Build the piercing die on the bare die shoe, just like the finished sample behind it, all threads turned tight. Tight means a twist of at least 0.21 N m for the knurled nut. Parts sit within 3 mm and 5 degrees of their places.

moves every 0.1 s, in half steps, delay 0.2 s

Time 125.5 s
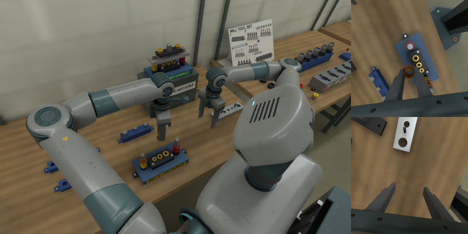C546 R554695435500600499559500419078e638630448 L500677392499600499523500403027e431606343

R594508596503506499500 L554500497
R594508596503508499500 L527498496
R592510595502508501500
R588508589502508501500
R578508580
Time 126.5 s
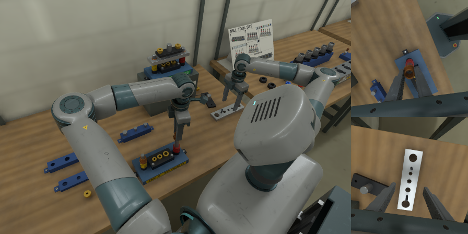C546 R587699469500600500552500415078e663628432 L512677392500600500523500403027e438606350

R501498498 L501498496
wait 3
R499496496
R498496495 L499498496
hold
hold
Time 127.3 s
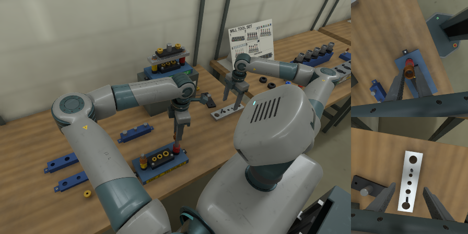C546 R587699469500600500552500414078e663628432 L512677392500600500523500403027e438606350

L499498497
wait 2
L499506497
L501514498503500499500
L501520496
L499524496
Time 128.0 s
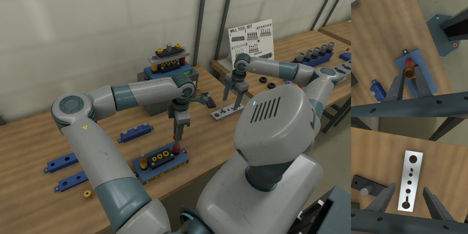C546 R587699469500600500552500414078e663628432 L512678392500600500523500403027e438606350

L499530497
L499538497
L501542498
L501544496
L501536496
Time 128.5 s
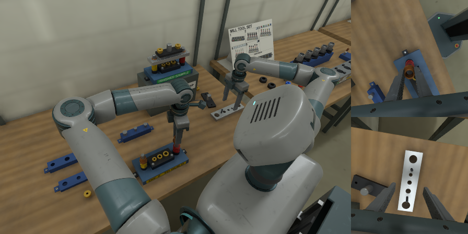C546 R587699469500600500552500414078e663628432 L512685392500600500523500403027e437612350

L501526496
hold
L499504497
hold
hold
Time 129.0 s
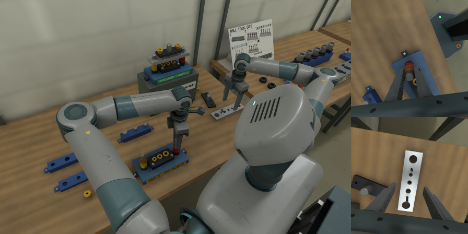C546 R587699469500600500552500414078e663628432 L512691392500600500523500403027e438615351

R501518498 L499502497500500500511
R501540498
R501558498
R501562498
R501552498
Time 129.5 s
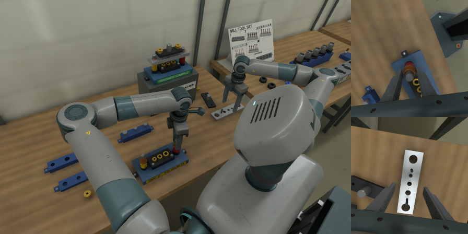C546 R587705469500600500552499414078e663629432 L512692392500600500523500403038e438615351

R501540496
R501522498502500501500
hold
hold
R499496496500500500460
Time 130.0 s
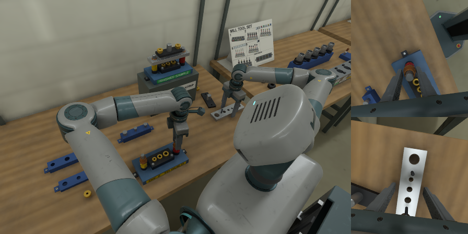C546 R587714469500600500552500414078e662630433 L512692392500600500523500403038e437615351

R499496496500500500460
R499496497500500500460
R499498497500500500490
R499498497500500500490
R499498497500500500490
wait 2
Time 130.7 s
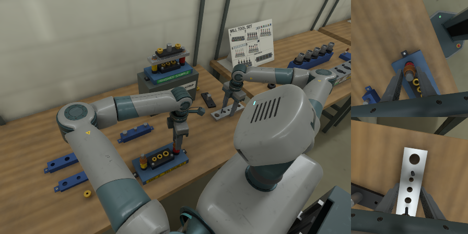C546 R587714469500600500552500414056e662630433 L512692392500600500523500403038e437615351

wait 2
R499484496 L499486497
R494468492500496500500 L493472496
R481438481502482501500 L478446490
R466414465502466501500 L458426481e472452465
R449400446500448500500 L433418475
R434398435500438500500 L409426469
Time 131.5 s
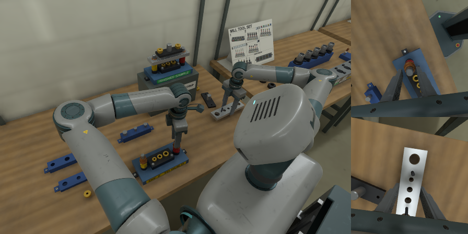C546 R584706467500600501559500420056e662629433 L508684391500600500523500403038e435611348

R425402428498430499500 L391448467
R422406425498426499500 L380468467500500500503
R421412422500422500500 L375484470
R419420417500420500500 L374492472
R414440411500416500500e411474550 L373498475e448510417
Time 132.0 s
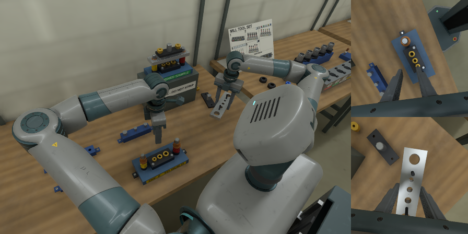C546 R569686452500600500592500460056e652628440 L485673386501600501523501403038e420606330

R408460409498410499500e398476552 L372500477499500502503
R405478406498408499500e388482550 L371498481
R406490404498408499500e378492547 L372498484
R405494406499408502500e372496541 L371500487
R406496404499408502500e361498535 L372500492
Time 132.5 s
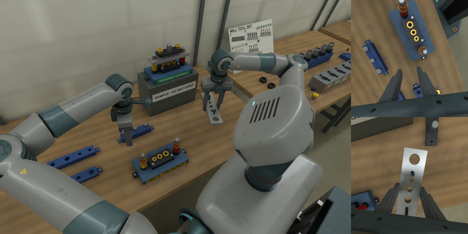C546 R549678433500600500596500526056e630624451 L457673382501600500523500403041e409608311

R406496404499408502500e356496527 L371498494
R406496404500408500500e347494520 L372498498
R407498407500408500500e346498511 L371498500
R405494406500408500500e341498501 L372494505
R407496407500408500500e343502490 L382496506
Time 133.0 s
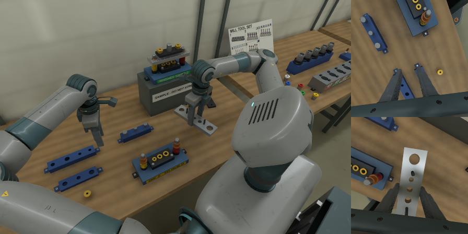C546 R528678413500600500556500583056e598623457 L428673382501600500523500403041e404612300

R408498405499408502500e348506482 L396500507
R408496405499410502500e351506472 L422498507
R409496407497410501500e358508464 L447498505
R415496414500416500500e368506459
R425496423500424500500e389506460 L492498499
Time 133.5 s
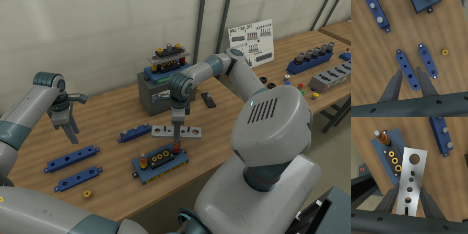C546 R506678393500600500488500599056e564624453 L407673384501600500523500403041e403612298

R444496443499444502500e421502466 L501498498499500502500
R465496460499462502500 L503498499
R483494482
R496496492
hold
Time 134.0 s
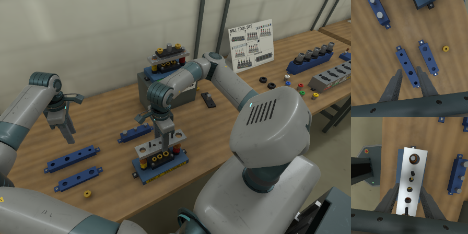C546 R494679381500600500449500586056e546624446 L405673384500600500523500403041e404613299

hold
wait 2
L504496499
R506496502 L506496502
hold
hold
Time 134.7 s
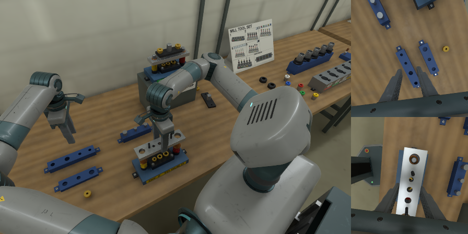C546 R494679381500600500449500586056e546624446 L406673384500600500523500403041e404613299

hold
hold
R501502498500498500500
R501510498
R501518498
R503520499
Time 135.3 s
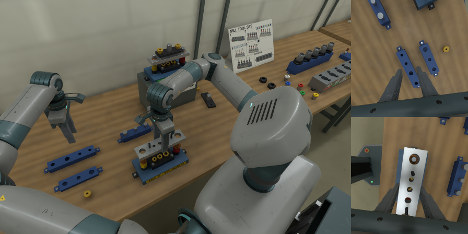C546 R494680381500600500448500586056e546625446 L406673384500600500523500403041e404612299

R503522499
R503520499
R503520499
R503518499
R503520499
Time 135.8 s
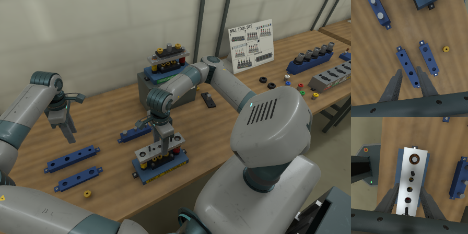C546 R494685381500600500448500586056e546629447 L406673384500600500523500403041e404612299

R503522499
R503520499
R503516499
R503508499
hold
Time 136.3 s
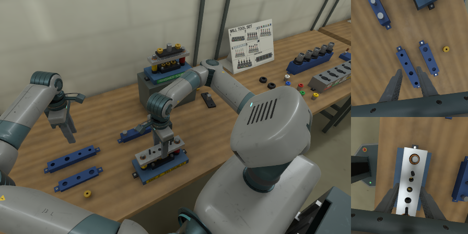C546 R494691381500600500448501586056e547633447 L406673384500600500523500403041e404612299

hold
R503502499502500501510
R503502499500500500506
hold
hold
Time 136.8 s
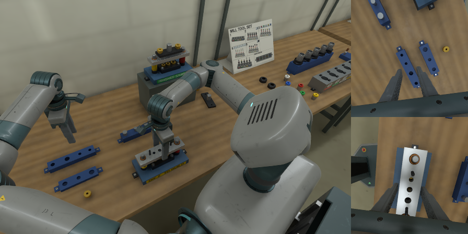C546 R494691381499600500448500586062e547634447 L406673384500600500523500403041e404613299

R504496499
R504486499
R503472499
R499460502
R497454508502502501500
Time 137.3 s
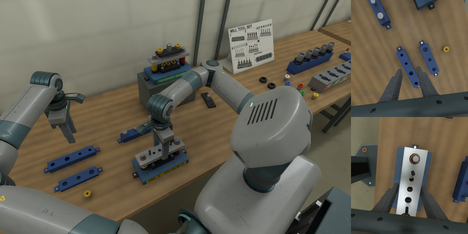C546 R494690381500600500448500586062e547633447 L406673384500600500523500403041e404613299

R492464525500508500500
R482480547500518500475
R468496576500528500500
R457508600500536500500
R453520613500540500500
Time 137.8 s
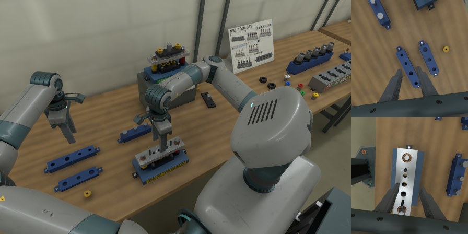C546 R491684388500600500456500590037e550629448 L406673384500600500523500403041e404613299

R452532617500542500500
R450540616502542501500e519520506
R450544614502542501500e513516505
R452546608502540501500e508516503
R457546600501536503500e499526497
